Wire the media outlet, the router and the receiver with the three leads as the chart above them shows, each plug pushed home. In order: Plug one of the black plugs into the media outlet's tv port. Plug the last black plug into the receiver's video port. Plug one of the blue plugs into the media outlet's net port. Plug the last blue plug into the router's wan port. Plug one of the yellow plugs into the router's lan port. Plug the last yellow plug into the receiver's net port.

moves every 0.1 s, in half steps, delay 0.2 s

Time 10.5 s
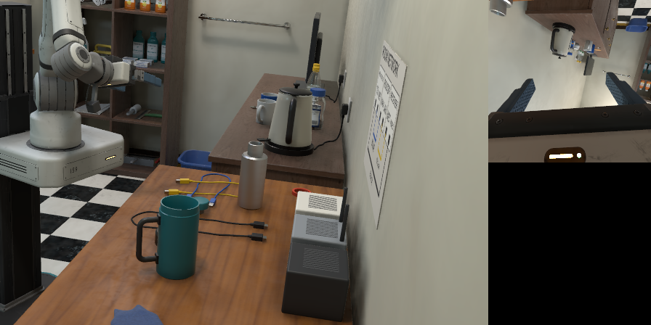C519 R443580620555532577416528547110e384501640

hold
B500500494
B500500480
B500500459
R498500498 B500500439
B500500426
B500499423
R500500500 B500499428
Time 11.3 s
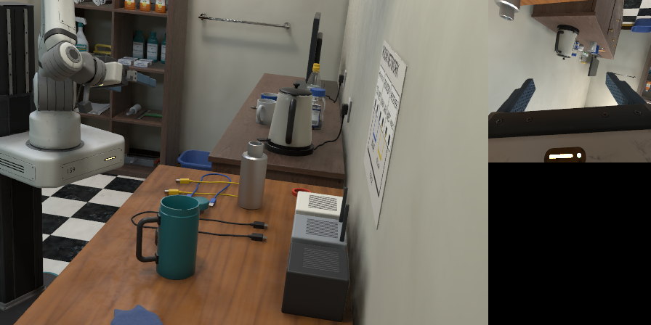C519 R438580613561532573421528554110e381501638

B501498442
hold
B501498475
B502497482
R502500500 B503497485
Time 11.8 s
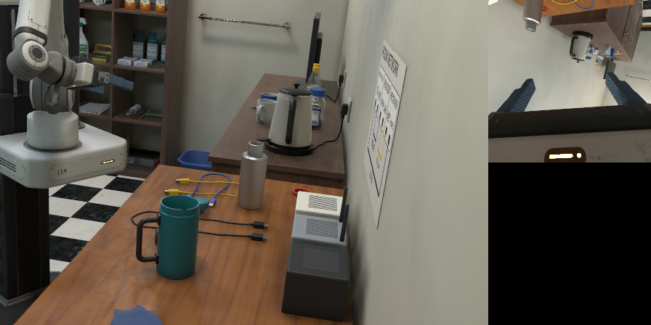C519 R430580604570532563429528565110e377501636

R502500502 B504497485
B504497485
B505497484
B507497482
B508497481
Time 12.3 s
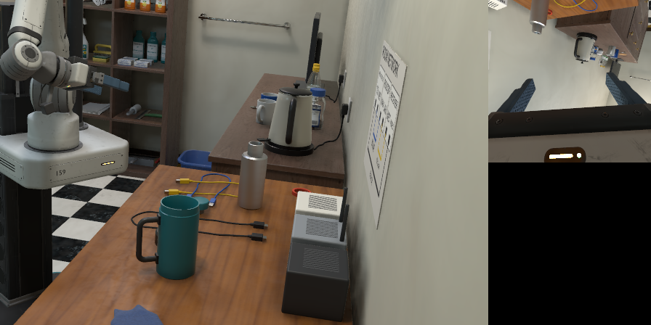C519 R429580600573532561432528567110e377501635

B508497480
B508497480
B509496480
R500500498 B510496479
B510496479
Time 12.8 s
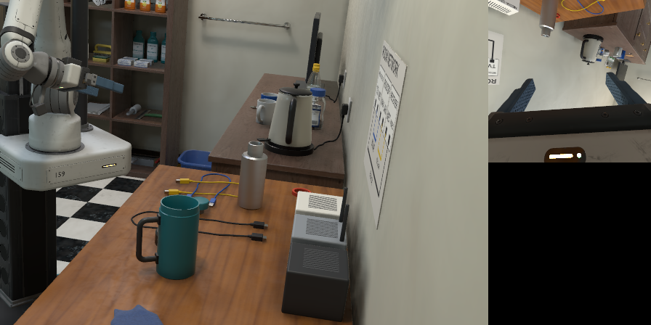C519 R428580593576532556436528571110e378501631

B510496481
B509496481
B509496482
B508496484
B508495486
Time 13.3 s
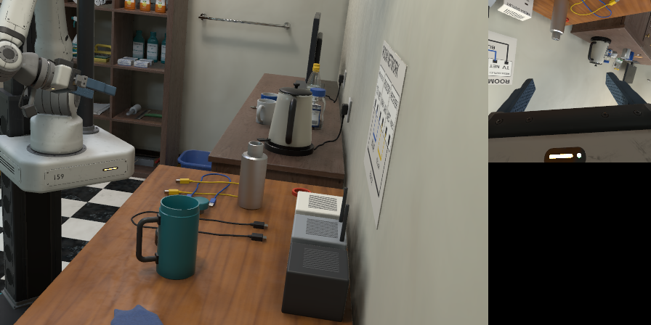C519 R426580586580532551441528576110e379501627

B506495487
B505495490
R500500502 B504495492
B503495494
hold
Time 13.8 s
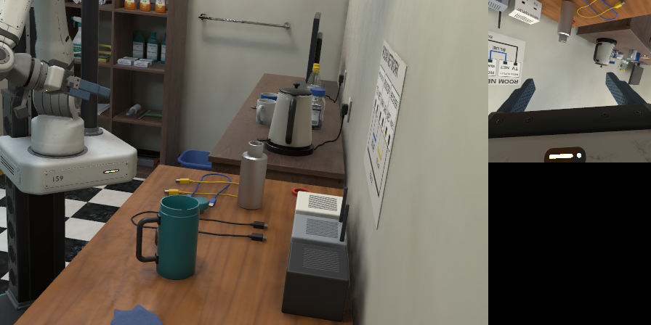C519 R424579581582532548444528578110e379501624

hold
hold
hold
B500500500
hold
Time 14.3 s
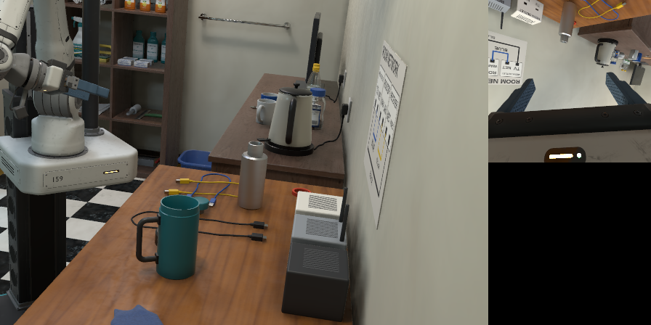C519 R424580581582532547444528578110e379501624

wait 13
R522514503484498505460
R546530506464496510460
R565542509449492517460
R570548506439490521460
R568550505433486523463
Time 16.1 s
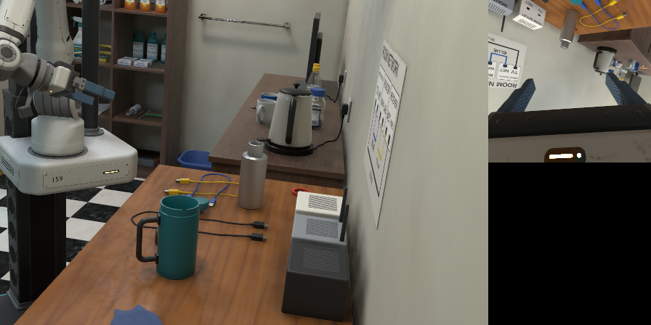C519 R431584582579543543441537572101e382500630

R564546503431482526500
R560542501433480527500
R558540501435476527500
R556540501439472529500
R556538501442470531500
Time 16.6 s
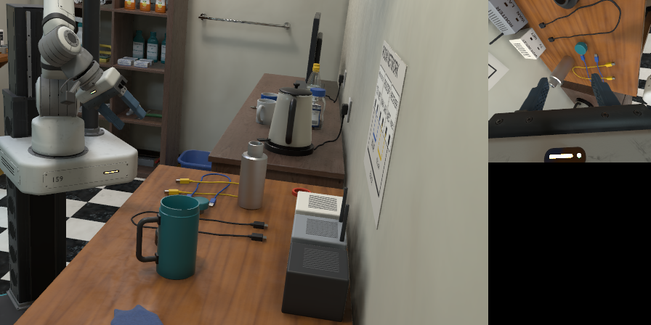C519 R448596583561577518422553533060e383498644

R560536501443466531500
R562536503445462531500
R566538505451458531500
R572540506457452530500
R583542510467442520500
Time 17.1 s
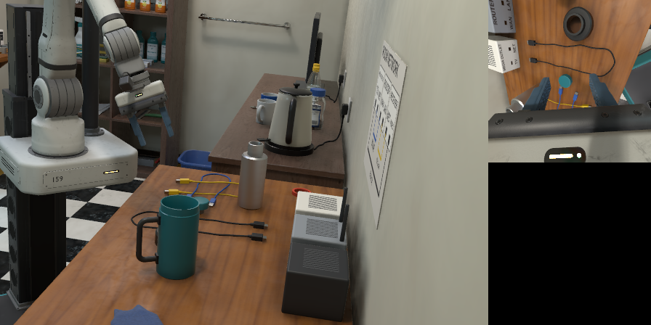C519 R463606583535593489407533482060e389499642

R591548515480434509500
R595552517488430503500
R597558519488430501500
R599564519488430499500
R601568519488430499500
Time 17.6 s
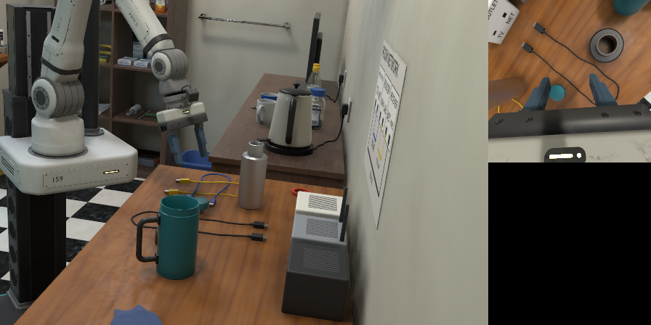C519 R486619587532593485430513430060e410504632

R601574517486432497500
R599580517486438497500
R591580515488452497500
R581576514492468496500
R563564509496482498500
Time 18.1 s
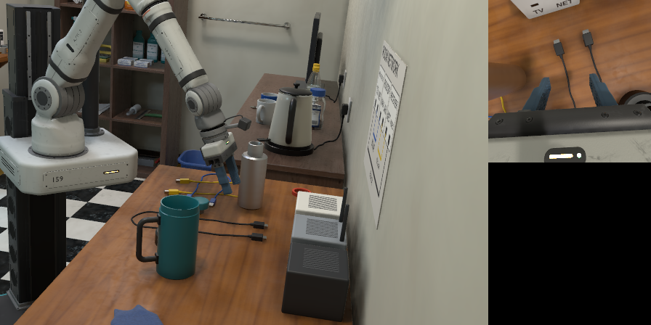C519 R512638592539592495481503402060e435518623

R544548506
R524524503
hold
hold
hold
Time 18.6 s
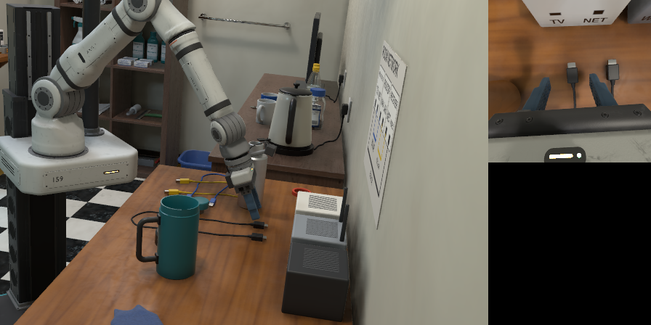C519 R525651594540592497492500400060e445527620

hold
hold
R506512496500500500472
R512526493
R510530493
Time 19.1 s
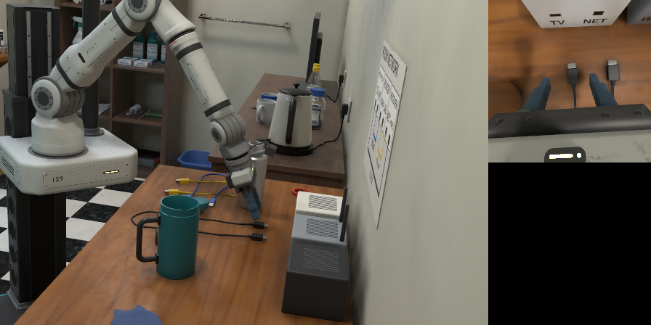C519 R525651594540591497492500400058e446528620

R504526498
R500518500
R500516500
hold
hold
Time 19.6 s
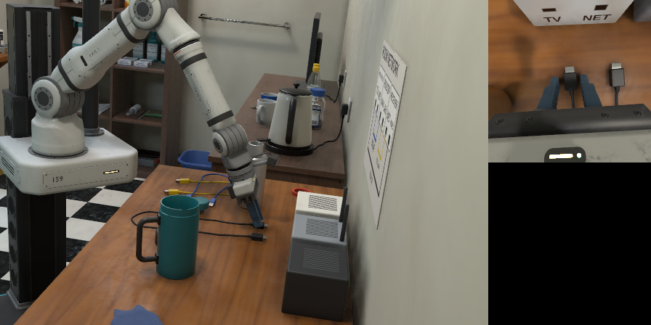C519 R526658593540592497492500400032e449532618

hold
R500500500500500500468
hold
hold
hold
hold
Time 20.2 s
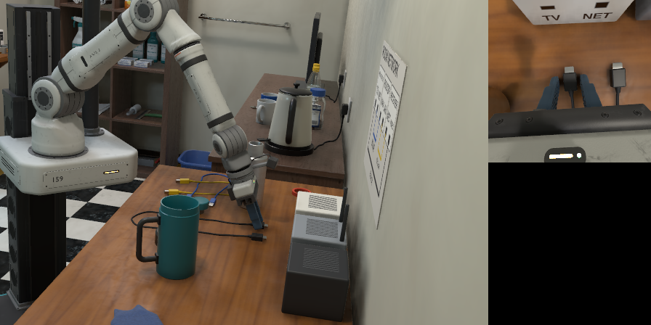C519 R526658593540592497492500400023e449532618

hold
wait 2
R502476500
R504452504500502500500
R503434518500506500500
R506440532500508500500
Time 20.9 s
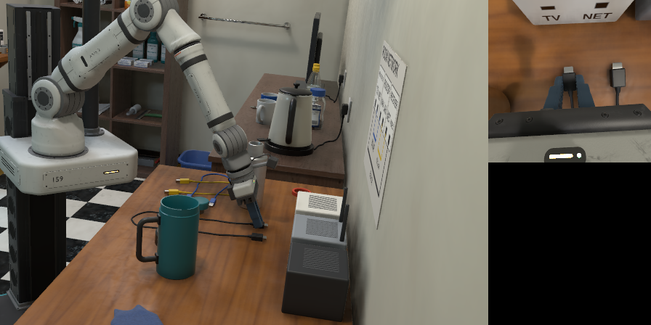C519 R527655593540591497492500400019e447530619

R529470527500508500500
R555504513500506500500
R560520501
R546516498
R524506499
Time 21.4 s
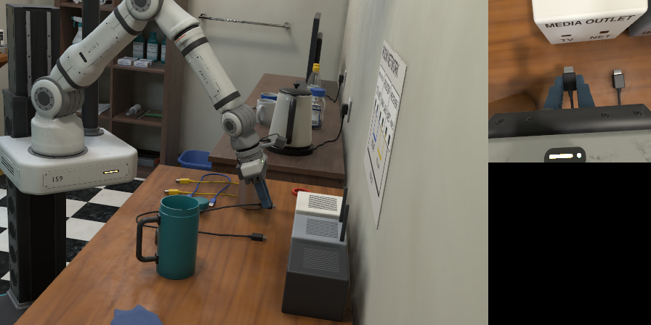C519 R534647597540592494486500401019e449530624

hold
R502500500
hold
hold
R508498496
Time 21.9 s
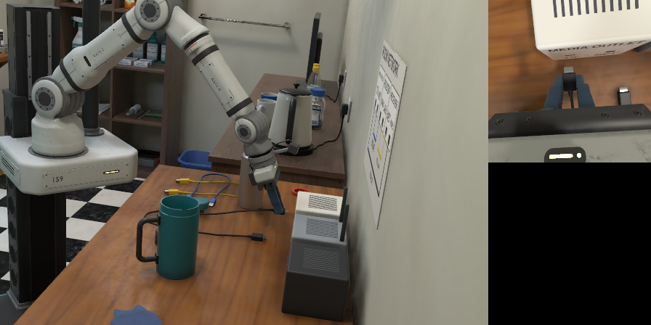C519 R539649597540591494486500401019e451532623

R514496491
R516498493
R514498497
R512500499
R512500497
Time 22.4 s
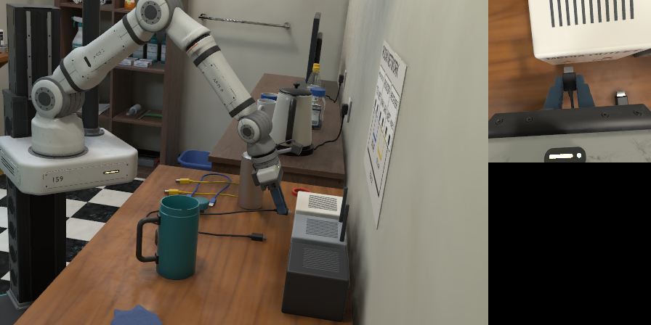C519 R541648596540591494486500401019e453534623

R512500497
R512498499
R514500499
R518500499
R520500497
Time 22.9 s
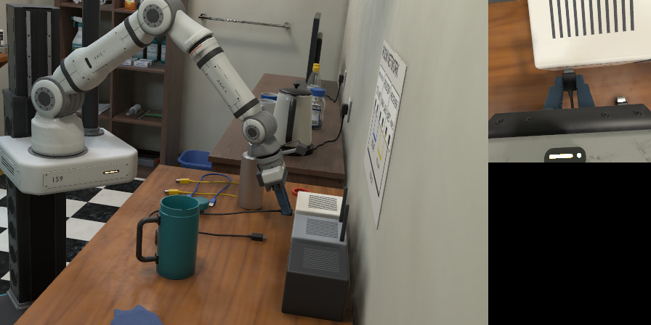C519 R544648595539592494486500401019e454535623

R522500497
hold
hold
R506500500
R498500500
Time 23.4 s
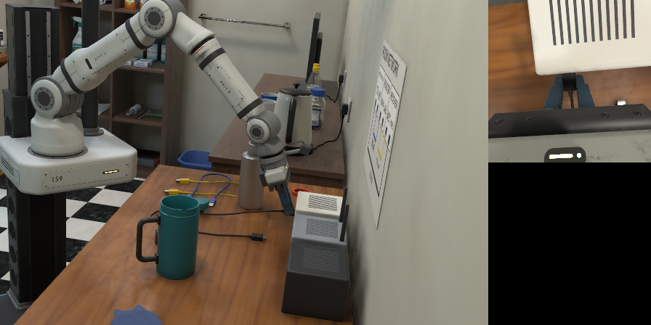C519 R545648595539592495486500401019e455536623

R496500500
hold
hold
R498500500
R500500500500500502515
R500500500500500502509
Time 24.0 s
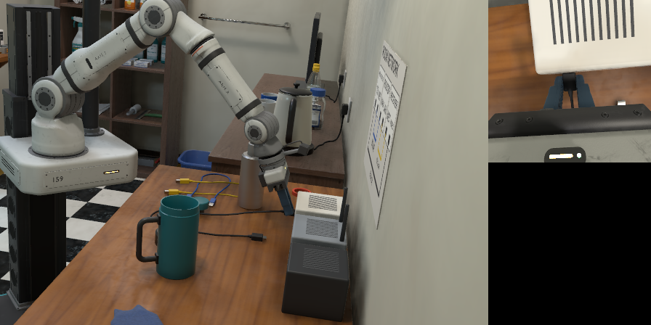C519 R545648595540591494486500401019e454536623

hold
hold
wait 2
R498468500500500500512
R492438494
R471418475498498498500
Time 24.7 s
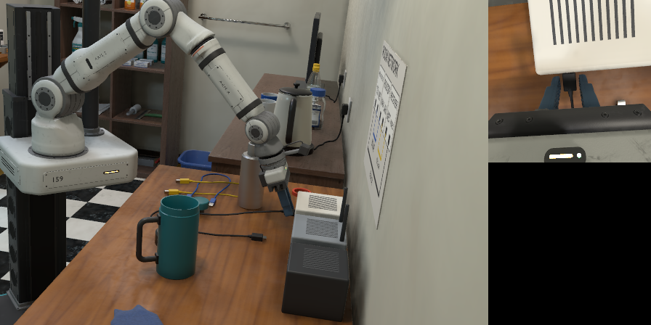C519 R545648595539592494486500401028e454535623

R448428455496496496500
R427464436496496496500
R416506430498496494500
R427548436502496494500
R443568449504496494500
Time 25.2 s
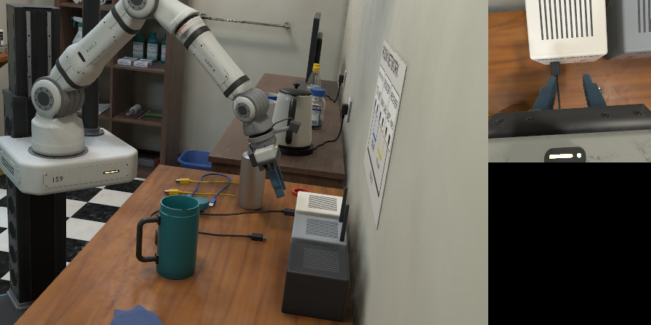C519 R533633585542590493489498401040e441524619

R462570468502496496500
R475556481500498496500
R488532493
hold
hold
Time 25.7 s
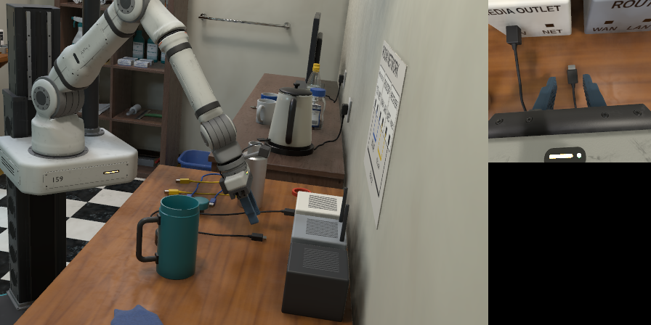C519 R522648575547588496491500400040e441528611

hold
hold
R510514499500498500492
R518528499
R518536497
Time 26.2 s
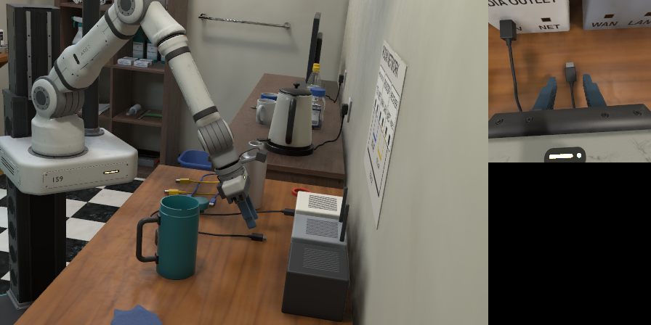C519 R522649575547588496491500400040e442529610

R510530497
R504524500
R500518500
R500510500
hold
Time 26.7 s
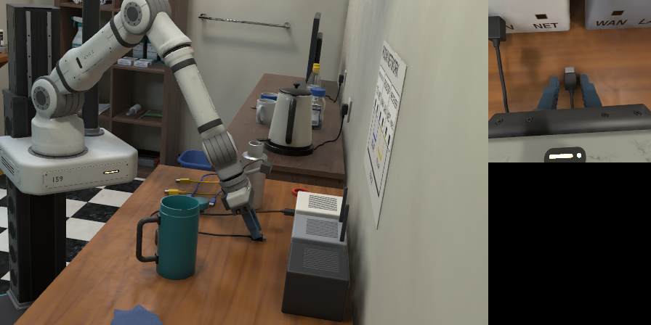C519 R525657575547588496492500400032e446535608

hold
R500498500500500500468
hold
hold
R500500500
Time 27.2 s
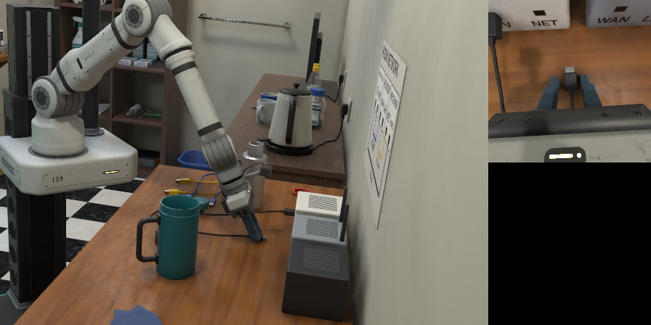C519 R525658575547588496492500400026e447535608

hold
hold
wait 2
R502468498
R504434496
R504398494496502502500
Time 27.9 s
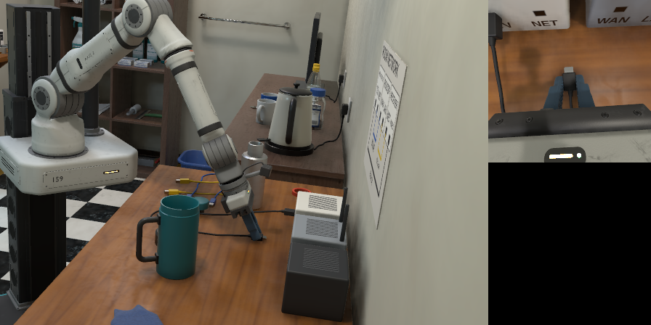C519 R525656575547588496492500400019e446534609

R507382488492504506500
R522382469489504511500
R537398446485506513500
R556432421483508513500
R569466406485508511500
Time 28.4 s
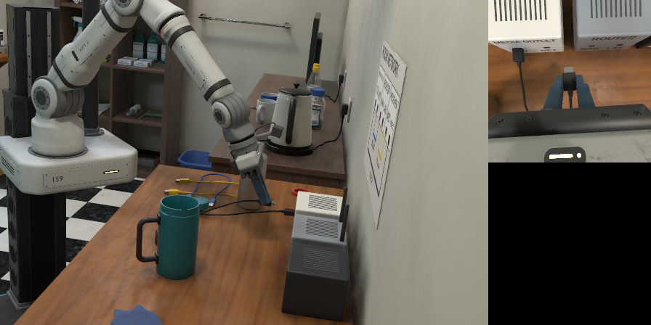C519 R530628568541590488489492401019e439524615

R573496394490506505500
R562512387496504498500
R532518380504502492500
R502518380511500487500
R468516383515498485500
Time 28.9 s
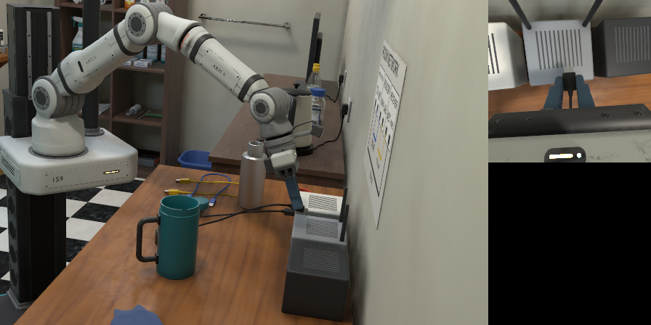C519 R545626541537591481485485402019e450543602

R442518391517498487500
R429524399513498489500
R429536407510498492500
R444560427
R461580448
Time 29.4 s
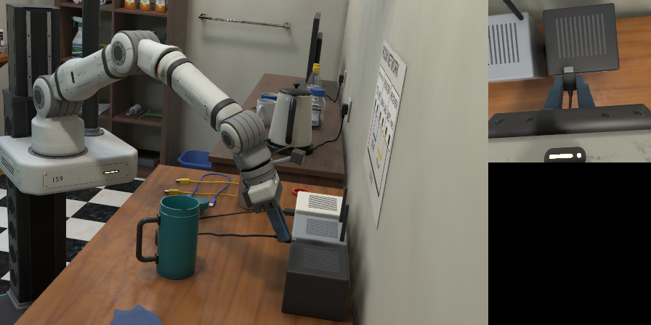C519 R531632513546588493486499401019e443556583

R480580471
R493562488
R498534498
hold
R500500500
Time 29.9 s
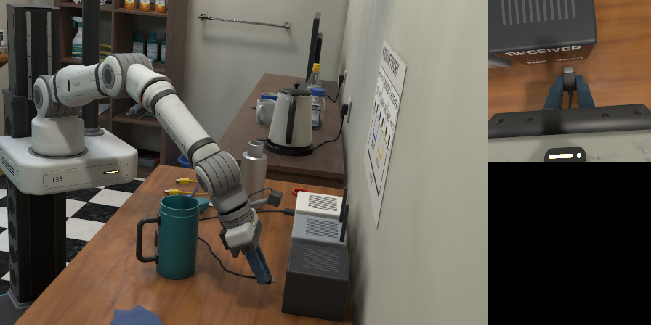C519 R526649505547588493486500401019e442567576

hold
hold
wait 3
R506496498
R514494495
R516496495
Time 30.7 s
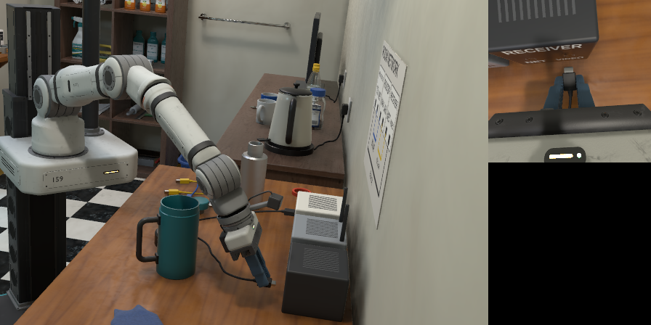C519 R526649505547588493486500401019e442567576

R514498497
R510498497
R510498497
R512500497
R512500499
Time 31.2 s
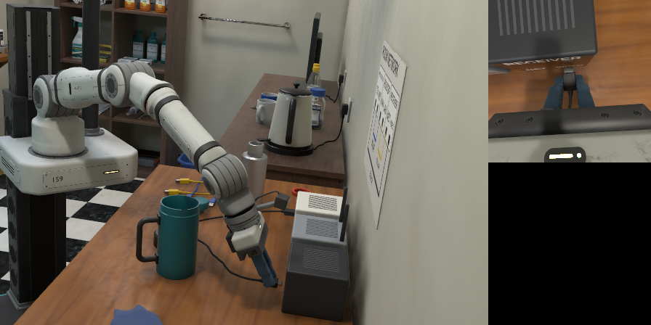C519 R530648504547588493486500401019e444572576

R512498499
R514498499
R518498499
R520500499
hold
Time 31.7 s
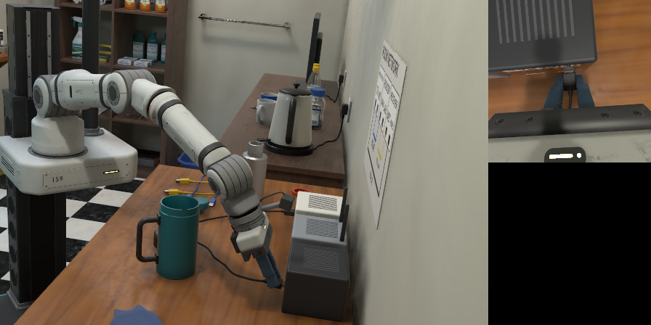C519 R532648504546589494486500401019e445576575

hold
hold
R504500502
R498500502
R496498502
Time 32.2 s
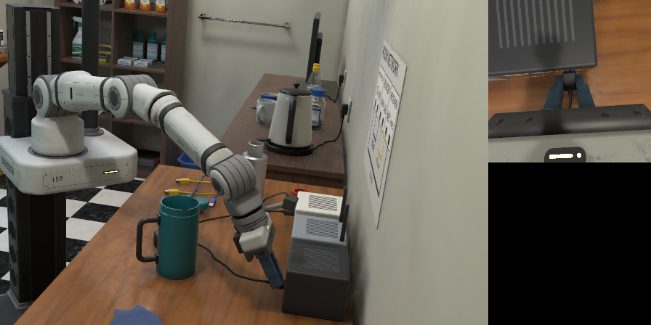C519 R533648504546589494486500401019e445577576

hold
R496498502
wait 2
R498498502
R500498502500500500515
R500498502500500500509
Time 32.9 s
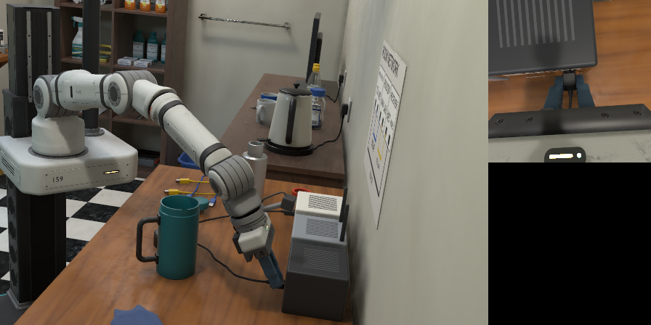C519 R533648504547588493486500401019e445575576

hold
hold
hold
hold
hold
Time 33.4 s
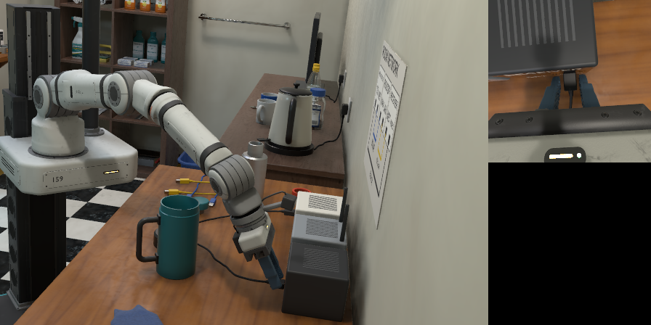C519 R533648504547588493486500401028e445575576

hold
R496468506500500500508
R493436518
R482412547500504500500
R472418578502510502500
R463442604506524506500
R456476620510536507500
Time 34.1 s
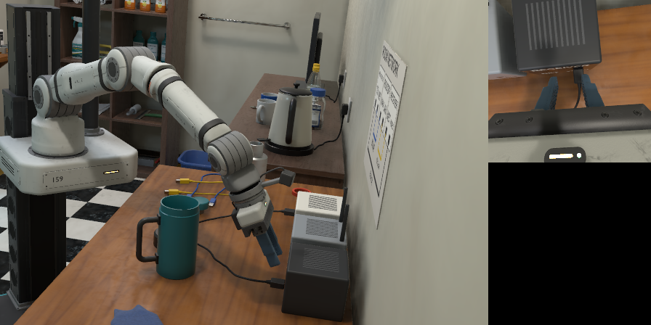C519 R529633513547588492482500402036e441554583

R454498626510544509500
R452502627510550507500
R452502625510554507500
R454504622510556507500
R456504618508558506500
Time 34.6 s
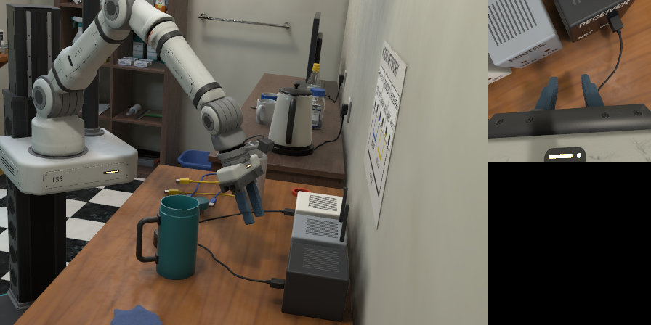C519 R517630545536592483445506417036e435527604

R458504616506560504500
R456502616504560502500
R456502616502560502500
R456502616500558500500
R456504618500558498500
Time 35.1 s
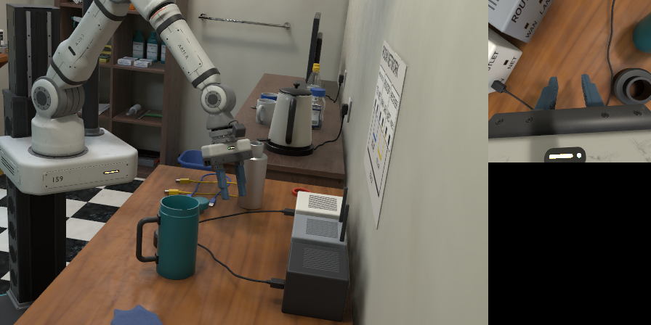C519 R506631575522593471410507456036e431515624

R454504622498558496500
R454504624496556496500
R458510626496550494500
R464524622496544494500
R481548605498530496500
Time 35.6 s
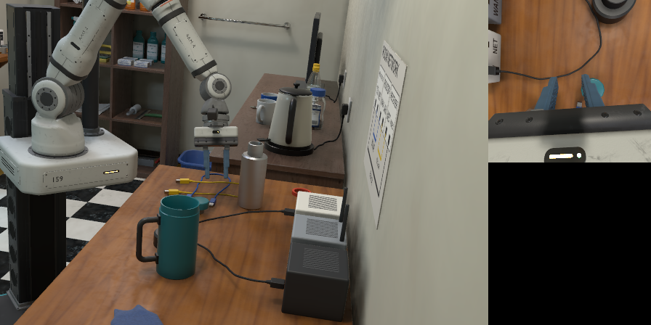C519 R494632607508591460401510503036e428510641

R500570584498516500500
R513574555
R516560531502502500500
R511532513
hold
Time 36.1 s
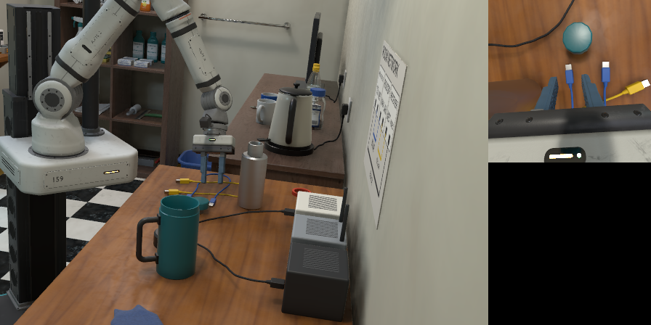C519 R494647626504590457402512517036e440517650

hold
hold
R499516490502498500491
R499530482504496500500
R499534482504498500500
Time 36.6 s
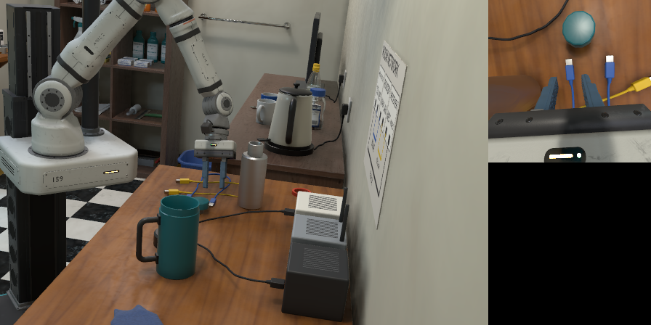C519 R494650626504591458402512517036e441518650

R501530490
R502524496502500500500
R504518498
R502510500
hold
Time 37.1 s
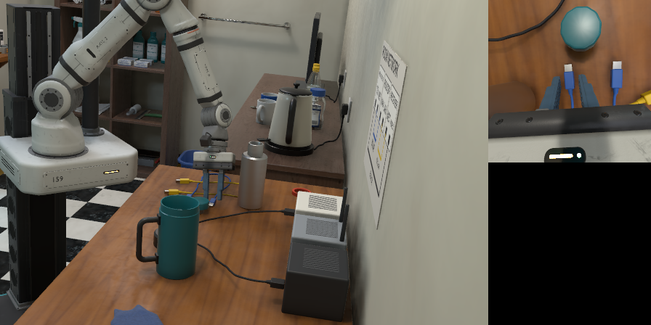C519 R495657623505592461402512516027e446522647

hold
R500498500500498500473
hold
hold
hold
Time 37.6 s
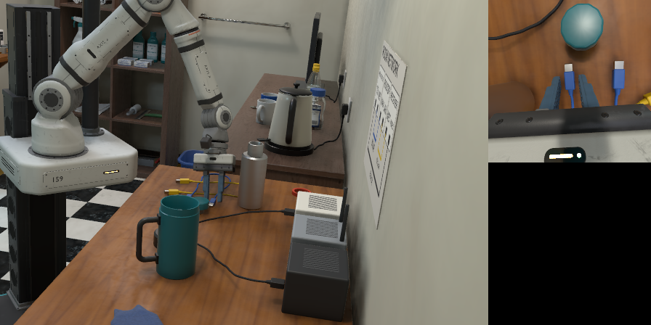C519 R495657624505592461402512516024e446523648

hold
hold
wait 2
R500468506
R503434512
R503400516502496500500
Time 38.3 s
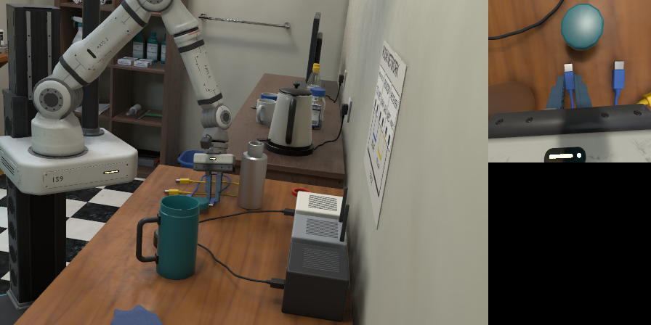C519 R495657624505592461402512516014e445521648

R505382518504490500500
R505372520506480500500
R505372524510472499500
R507372524512464497500
R509372524514460495500
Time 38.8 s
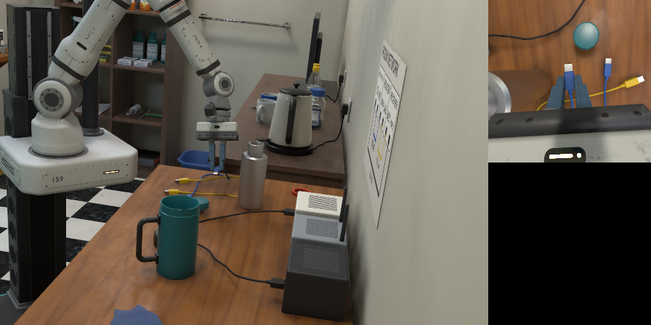C519 R496629628509593465401512506014e422507649

R509372524512458493500
R509372524512454493500
R509372524510452492500
R509372522508452492500
R512374509502450492500
